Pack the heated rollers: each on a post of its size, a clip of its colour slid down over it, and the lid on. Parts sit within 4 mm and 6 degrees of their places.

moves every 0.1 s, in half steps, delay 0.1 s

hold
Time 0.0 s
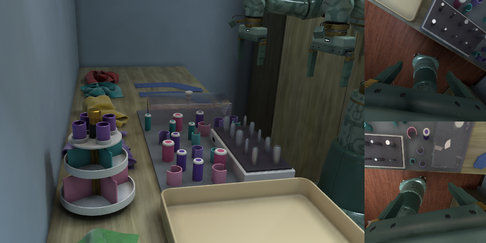C521 R569571592500600501452500588110e639517608 L608564505499600501452499588110e681514511

Re497502512
Re493504528
Re490504536
hold
hold
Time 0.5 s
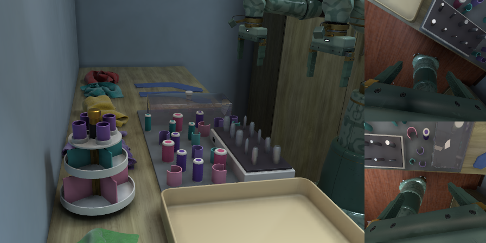C521 R569571592500600501452499588110e638518613 L608564505499600501452499588110e681514511

hold
hold
B502501498
B505504494
B510508489
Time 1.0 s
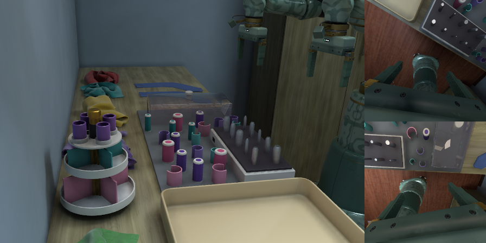C521 R569571593500600500453500588110e638518613 L608564505499600501453499588110e680514510

B514512484
L500500496 B519515479
B523517474
B526519470
B528521468
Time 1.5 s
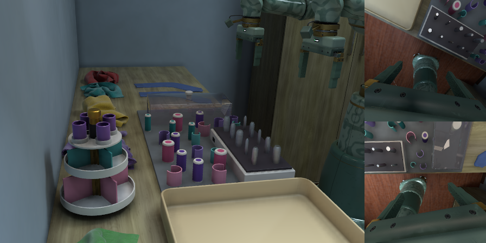C521 R565571590500600500460500592110e636518605 L597564500499600501460499592110e670514499

B530523467
R502498500 B532524465
B531524465
B531523466
B530523467
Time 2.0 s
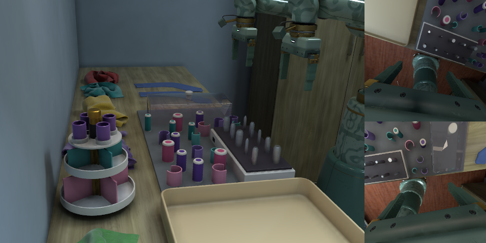C521 R559571586500600501472500596110e631518592 L579564493500600501472499596110e651514483

B527520469
B524519472
B521516477
B518514481
B513510485
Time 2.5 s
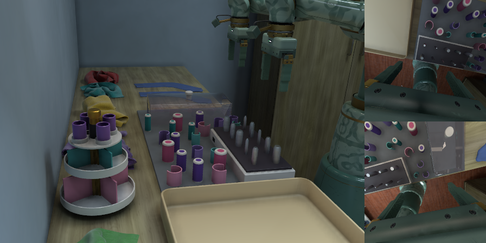C521 R554571585500600501481499598110e627518583 L565564490500600501481499598110e636514473

B508506491
hold
hold
hold
hold
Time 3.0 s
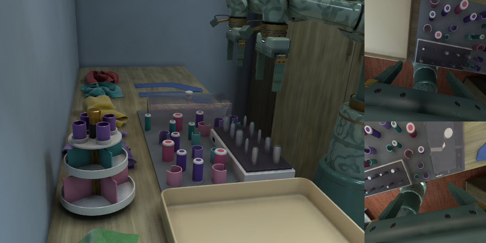C521 R554571585500600500483500599110e626518582 L563564490500600501483499599110e634514472

hold
hold
hold
hold
hold
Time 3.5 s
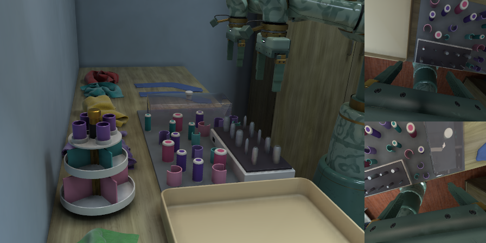C521 R554571585500600500483500599110e626518582 L563564489500600501483499599110e634514472

L499502496
L495506489501500502500e496500478
L489512476501502504500e493498452
L487518460502502506500e489492430
L490524443e488486412
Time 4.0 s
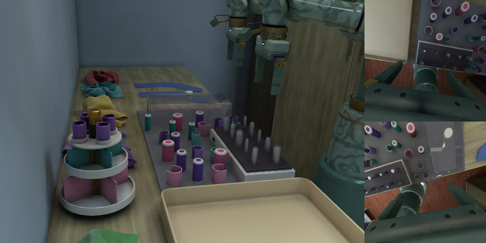C521 R554571585500600500483500599110e626518582 L561567485498600501484498599110e632513463

L495530423502496501500e489478395
L503534399502490499500e492468384
L511534378501486498500e499456378
L522528363501480498500e504448381
L529522351501474496500e511440385
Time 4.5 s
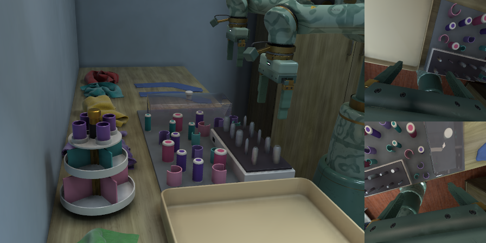C521 R554571585500600500483500599110e626518582 L563576457498600502474498597110e631504434

L532512354499472496500e514440401
L532504364498472499500e518442418
L532498383498474499500e519450436
L526496414500480500500e517462456
L517496450500488500500e509478474
